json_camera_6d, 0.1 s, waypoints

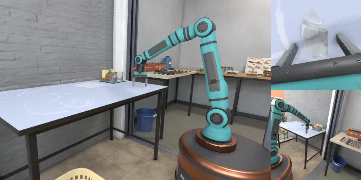R 39 -44 1459, -4 98 20, -99 0 -17, 102. Base. Camera 1015, 4 -98 -20
{"arm": {"position": [0.039, -0.044, 1.459], "rotation": [0.169, 0.207, -0.964, -0.985, 0.000, -0.172], "gripper": 0.102}, "base": [0.000, 0.000, 0.000]}

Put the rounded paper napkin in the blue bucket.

{"arm": {"position": [0.039, -0.043, 1.459], "rotation": [0.167, 0.206, -0.964, -0.985, 0.006, -0.170], "gripper": 0.062}, "base": [0.000, 0.000, 0.000]}
